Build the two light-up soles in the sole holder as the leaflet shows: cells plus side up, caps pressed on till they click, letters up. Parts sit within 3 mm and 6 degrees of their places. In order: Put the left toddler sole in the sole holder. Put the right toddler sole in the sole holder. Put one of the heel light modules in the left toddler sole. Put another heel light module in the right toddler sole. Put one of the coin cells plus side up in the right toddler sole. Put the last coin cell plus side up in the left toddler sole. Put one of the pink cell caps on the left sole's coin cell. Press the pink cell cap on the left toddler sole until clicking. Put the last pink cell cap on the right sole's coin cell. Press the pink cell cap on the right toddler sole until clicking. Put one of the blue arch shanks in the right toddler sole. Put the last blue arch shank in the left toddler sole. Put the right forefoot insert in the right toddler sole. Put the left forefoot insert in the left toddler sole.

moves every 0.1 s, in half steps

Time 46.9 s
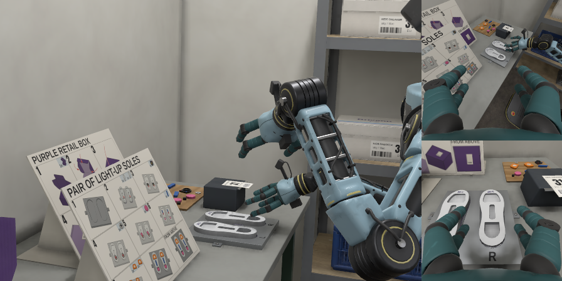C511 R537626670416547528531500595084t519450631i519550631m481550631r481450631e655617633 L530563563478557579596500526085t519551631i519449631m481449631r481551631e575591487

R503476500
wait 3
Rm500501500
Rt500497500i500503500m500503500r500498500
Rt500492501i500508501m500508501r500492501
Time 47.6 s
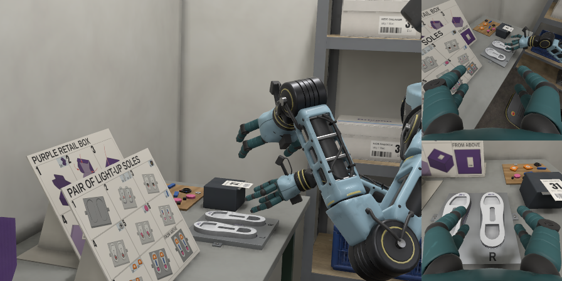C511 R537624670416547528531500595085t519449631i519550631m481550631r481449631e654617633 L530563563478557579596500526085t519551631i519449631m481449631r481551631e575591487

Rt500487500i500513500m500513500r500487500
Rt500487500i500513500m500513500r500487500
hold
Rr500495500
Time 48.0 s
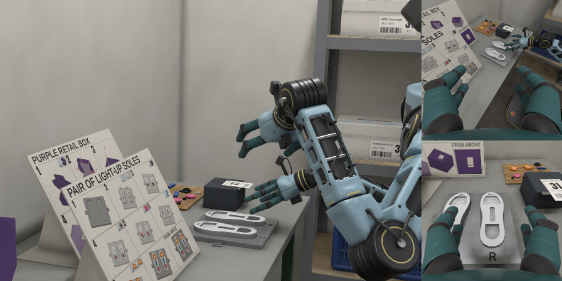C511 R537624670416547528531500595112t519435631i519564631m481564632r481436631e654617633 L530563563478557579596500526085t519551631i519449631m481449631r481551631e575591487

Ri500502500r500498500
hold
R504498504t500506500i500494500m500495500r500506500
R511496517501502499500t500512500i500488500m500488500r500512500
R526494534
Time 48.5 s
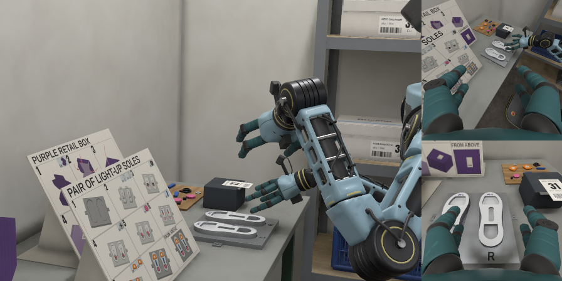C511 R538624671416547528532500595100t519442632i519559632m481559632r481441632e655617634 L530563563478557579596500526085t519551631i519449631m481449631r481551631e575591487

R544490560500504497500t500511499i500489499m500490499r500511499
R563486581497506497500t500511499i500489499m500490499r500511499e542496552
R576482600499508496500t500511497i500489498m500490499r500511498
R582482608499508496500t500513489i500488491m500489493r500512491
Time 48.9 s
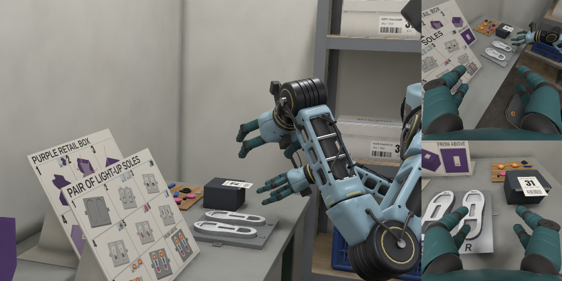C511 R548622685418549530535500594074t519456630i519546630m481547631r481454630e661617641 L530563563478557579596500526085t519551631i519449631m481449631r481551631e575591487

R583480612499508496500t500518482i500485485m500487487r500515485
R583480612499508496500t500515484i500484483m500483482r500516483
R583480612499510496500t500511488i500487486m500486485r500513486e553472560
R582480611499510496500t500508494i500491490m500490489r500510490e550468558
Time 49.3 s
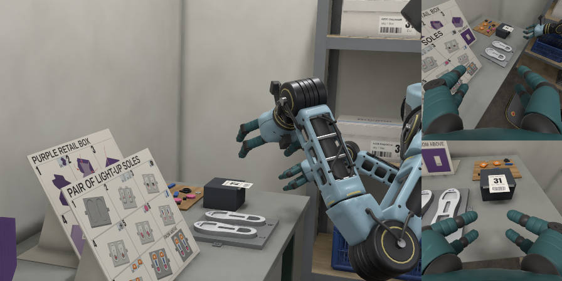C511 R562619703421551533539500592039t519473611i519529613m481529614r481471613e670613651 L530563563478557579596500526085t519551631i519449631m481449631r481551631e575591487

R582482608499510496500t500508496i500492494m500491493r500509494e546468553
R577482601499508496500t500503498i500493497m500492496r500508497e539470543
R563484581499506496500t500503500i500497499m500498498r500503499e529476534
R544488560500504497500t500501500i500497499m500496499r500503499e517482522
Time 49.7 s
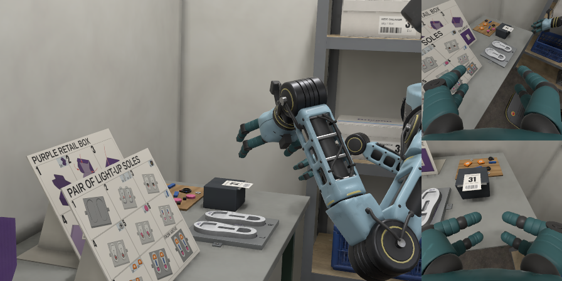C511 R574616719423553535542501591027t519479609i519522609m481523609r481478609e677608659 L530562564478557579596500526085t519551631i519449631m481449631r481551631e575591487

R526492534t500502499i500498498m500497498r500502498e510490513
R513496515t500501500i500499500m500499500r500501500e504496504
Ri500499500m500499500r500501500e501500499
hold
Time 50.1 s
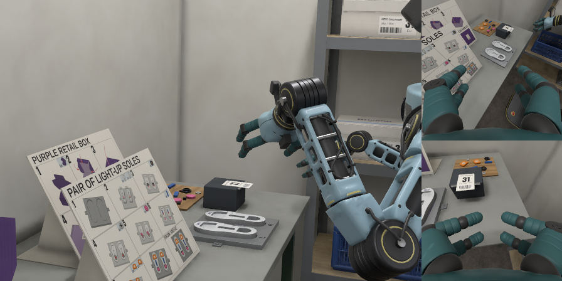C511 R576615723424554536543500590025t519480609i519521609m481521609r481480609e678606661 L530563564478557579596500526085t519551631i519449631m481449631r481551631e575591487

hold
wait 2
R501496499 L503496500
R503486500e500486500 L503486500e500486500
R503470500e500470500 L501470499e500470500
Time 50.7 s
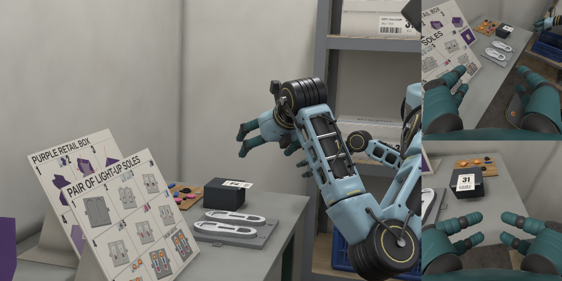C511 R576615722424554536543500590024t519480609i519521609m481520609r481480609e678606661 L530562564478557579596500526085t519551631i519449631m481449631r481551631e574591487

R503452500e501454501 L501452499e500454500
R501438499e500446503 L503438497e493442499
R501434499e499446504 L504434499e493438499
R501440499e500446503 L503438500e496442499
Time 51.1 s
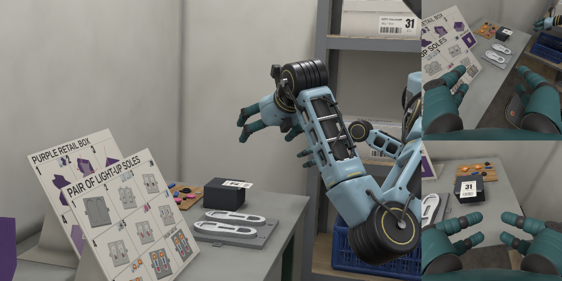C511 R576606722424554536543500590024t519480609i519520609m481520609r481480609e678598661 L530553563478557579596500526085t519551631i519449631m481449631r481551631e574582486

R503446500e500446500 L503444500e500446500
R503444500e500446500 L503444500e500446500
R503446500e500446500 L501446499e501448501
R501446499e500446500 L501446499e501448501
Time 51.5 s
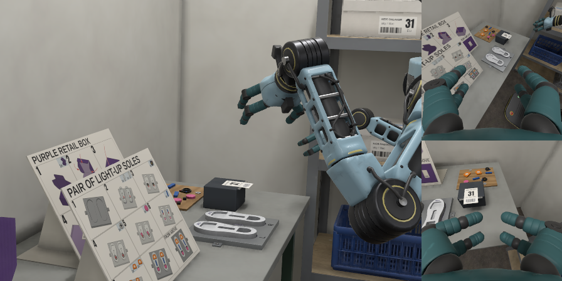C511 R576597723424554536543500590024t519480609i519520609m481520609r481480609e678589661 L530543564478557579596500526085t519551631i519449631m481449631r481551631e573573486

R501444499e500446500 L501446499e500446500
R501446499e500446500 L503446500e501446499
R503452500e500446497 L503452500e506450500
R503466500e501454496 L503466500e510462501
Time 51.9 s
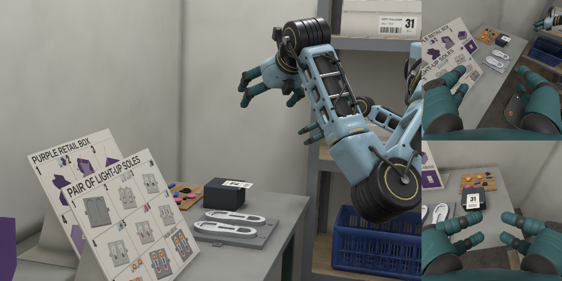C511 R576588722424554536543500590024t519480609i519520609m481520609r481480609e678580661 L530535564478557579596500526085t519551631i519449631m481449631r481551631e574564486

Re501470496
L504492499
R501496499
hold
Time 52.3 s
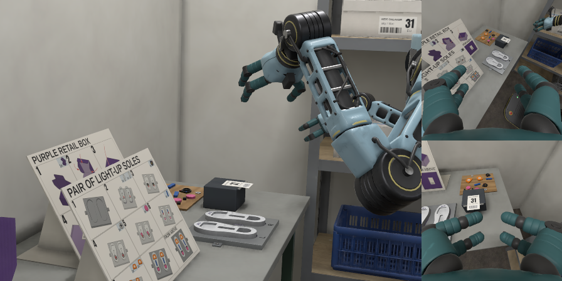C511 R576586723424554536543500590024t519480609i519520609m481520609r481480609e678576661 L530533564478557579596500526085t519551631i519449631m481449631r481551631e575561487

hold
hold
R503498500
B503498502
B509494506
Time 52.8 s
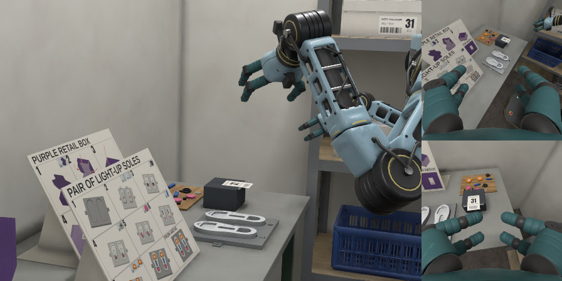C511 R575585723424554536543500590024t519480609i519520609m481520609r481480609e678576661 L530532563478557579596500527085t519551631i519449631m481449631r481551631e575561487

B518488511
B527482517
B536476522
L493502510 B543472527
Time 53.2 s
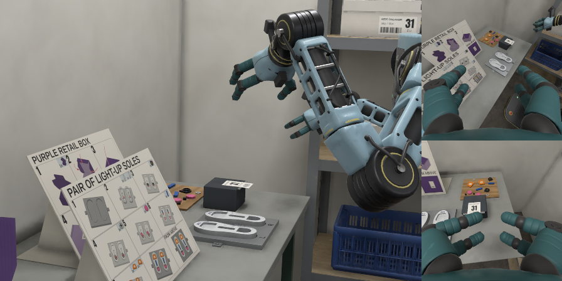C511 R562585728422553533539500592024t519480609i519520609m481520609r481480609e667576672 L524532567475557578595500531085t519551631i519449631m481449631r481551631e571561493

B549468530
B554465534
B558463536
B560462537
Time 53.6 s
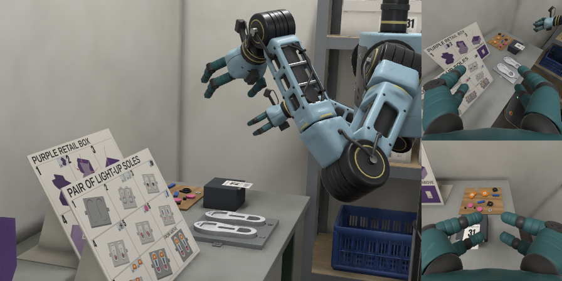C511 R531585740419554525530500595024t519480609i519520609m481520609r481480609e641576693 L508532576467557575592500540085t519551631i519449631m481449631r481551631e563561506

B561461538
B560462538
B558463536
B554465533
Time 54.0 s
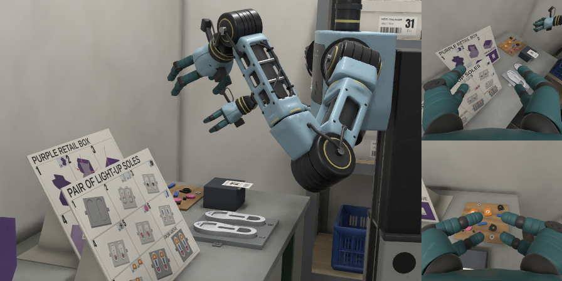C511 R495586749417554517520500598024t519480609i519520609m481520609r481480609e610576714 L489533584460557571587500549085t519551631i519449631m481449631r481551631e552561520

B550468531
B543472527
B536476523
B528482517
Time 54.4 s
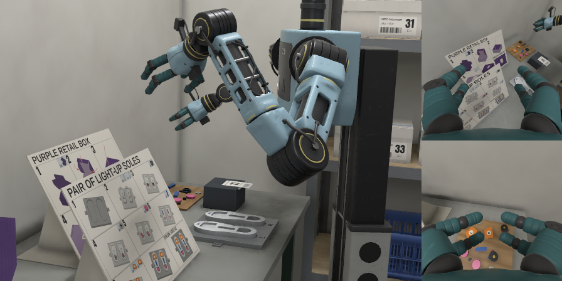C511 R467586754416554510512500599024t519480609i519520609m481520609r481480609e585576728 L475533588454557568583500556085t519551631i519449631m481449631r481551631e543561529

B519487512
B510493506
hold
hold
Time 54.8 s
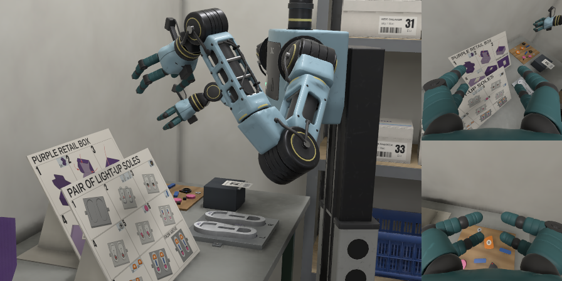C511 R460586754416554508510500600024t519480609i519520609m481520609r481480609e578576731 L471532589453557567582500558085t519551631i519449631m481449631r481551631e540561532

hold
hold
hold
hold
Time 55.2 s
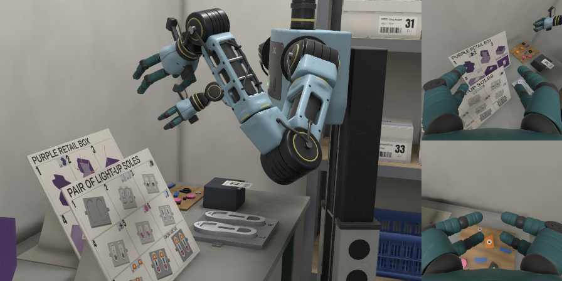C511 R460585754416554508510500600024t519480609i519520609m481520609r481480609e578576731 L471533589453557567582500558085t519551631i519449631m481449631r481551631e540561532

hold
hold
hold
hold
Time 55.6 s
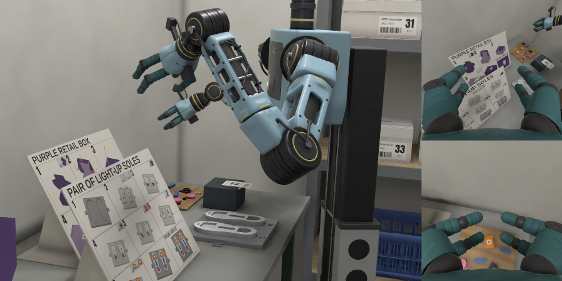C511 R460585754416554508510500600024t519480609i519520609m481520609r481480609e578576731 L472532589453557567582500558085t519551631i519449631m481449631r481551631e540561532

hold
R499514507500506496500
R497530512498514492500
R493552523498526486500
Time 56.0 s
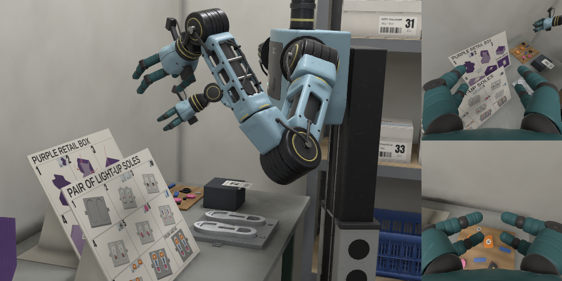C511 R460587755417555510512500599024t519480609i519520609m481520609r481480609e577577731 L471533589453557567582500558085t519551631i519449631m481449631r481551631e540561532

R490568529495534480500
R488578535495538476500
R486584536492540475500
R487584537492540475500
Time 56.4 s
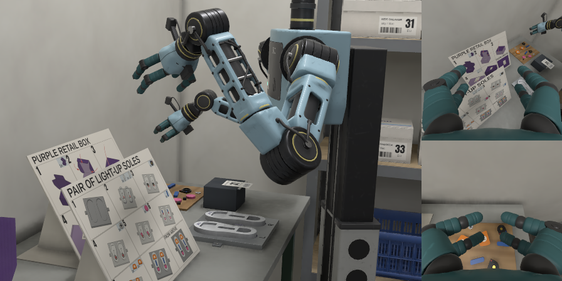C511 R458600761428565524532500595024t519480609i519520609m481520609r481480609e568582726 L471533589453557567582500558085t519551631i519449631m481449631r481551631e540561532

R487584537491540476500e433522481
R487584537489542477500e430516485
R487584537487542477500
R486586540488542479500
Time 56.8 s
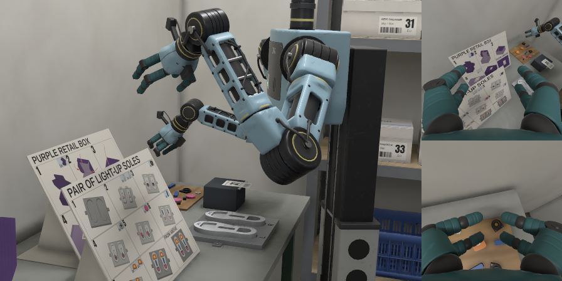C511 R455615767444576534553501585024t519480609i519520609m481520609r481480609e557585723 L471533589453557567582500558085t519551631i519449631m481449631r481551631e540561532

R486588540486540480500
R488586535487536482500
R490582529489532485500
R494570520490522489500
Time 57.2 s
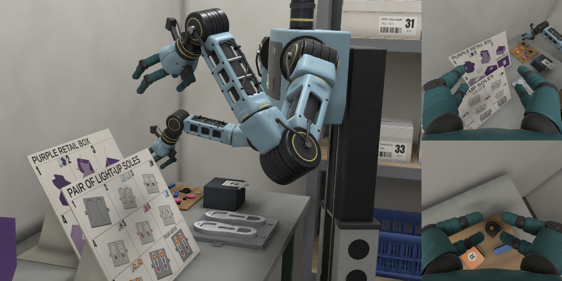C511 R453630774461584538570500572024t519480609i519520609m481520609r481480609e545586721 L471533589453557567582500558085t519551631i519449631m481449631r481551631e540561532

R498556514495514494500
R501534506
hold
R502504499500502500500
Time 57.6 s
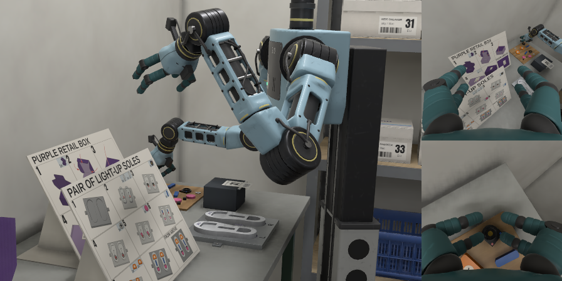C511 R453637775465586538574500567024t519480609i519520609m481520609r481480609e540585721 L471533589453557567582500558085t519551631i519449631m481449631r481551631e540561532

R502500499
hold
hold
R502506499
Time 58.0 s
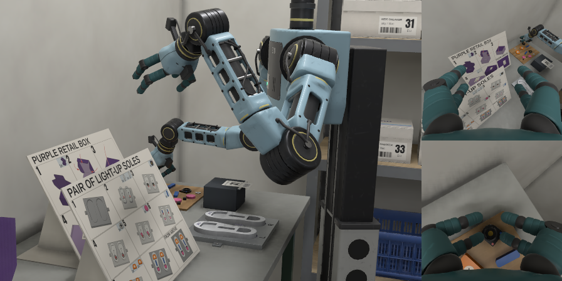C511 R453637775466586538574500567024t519480609i519520609m481520609r481480609e540585721 L471533589453557567582500558085t519551631i519449631m481449631r481551631e540561532

R501514497
R501518497
R501518497t500505500i500494500m500495500r500505500
R502512499i500490500
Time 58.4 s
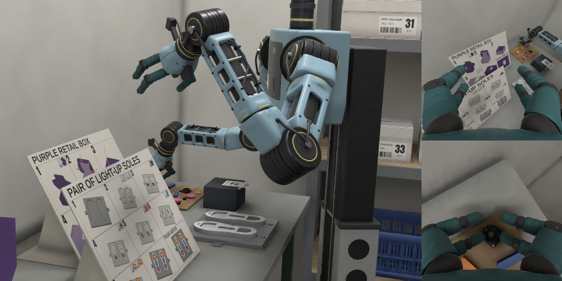C511 R453640775466586538574500567020t519482609i519518609m481519609r481482609e540585720 L471533589453557567582500558085t519551631i519449631m481449631r481551631e540561532

R502508499t500505500i500495500m500495500
Rt500505500i500495500m500495500r500505500
Rt500505500i500497500m500495500r500505500
Rt500500499i500499500m500499500r500501500
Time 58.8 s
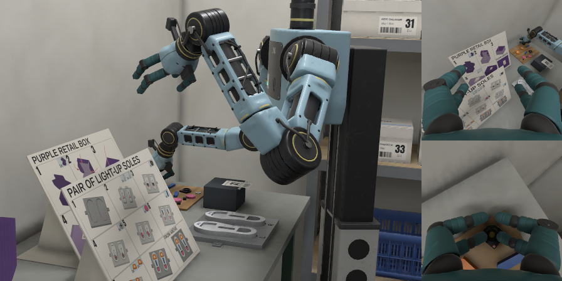C511 R453641775466586538574500567007t519488609i519512609m481515610r481485610e540585720 L471533589453557567582500558085t519551631i519449631m481449631r481551631e540561532

Rt500500499i500499499m500497498r500502498
hold
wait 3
R503494501e503498507
R501488502e504500509
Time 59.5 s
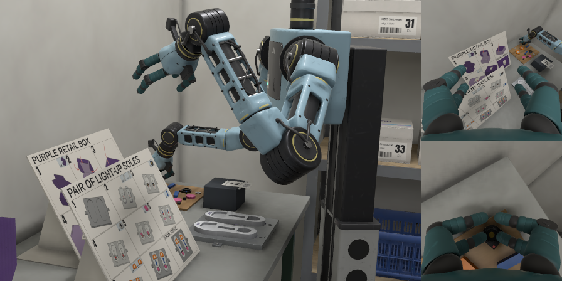C511 R453641775466586538574500567008t519488608i519511608m481515609r481484609e540585720 L471533589453557567582500558085t519551631i519449631m481449631r481551631e540561532

R501480502e503500507
R501476502
R502480499
hold
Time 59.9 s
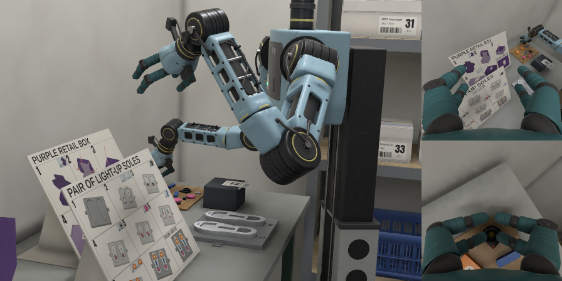C511 R453637775466586538574500567008t519488608i519511608m481515609r481484609e541585721 L471533589453557567582500558085t519551631i519449631m481449631r481551631e540561532

R502496499
hold
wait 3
R502480499i500499499m500497498r500504498
R504458498500498500500t500501499i500498499m500496498
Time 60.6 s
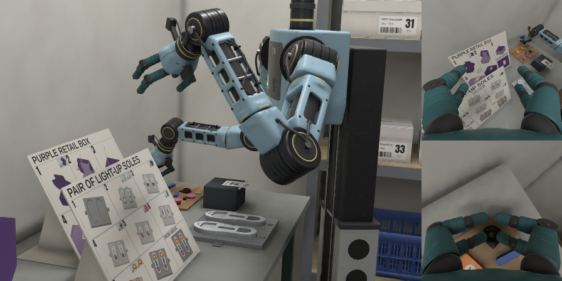C511 R453636775466586538574500567007t519488608i519511608m481515609r481485609e541586721 L471533589453557567582500558085t519551631i519449631m481449631r481551631e540561532

R508424489498494501500m500496497r500505497
R515404480498486501500i500498499
R528406458500474500500e546502507
R538426440500462500500e563502506
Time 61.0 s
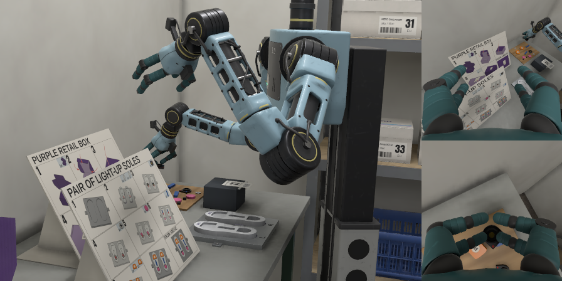C511 R455622770462586535568500574005t519488607i519509607m481515609r481485609e545586722 L471533589453557567582500558085t519551631i519449631m481449631r481551631e540561532

R546456425500454500500e576500501
R549478421500452500500e581498497
R550492419499450498500
R550498419497450499500
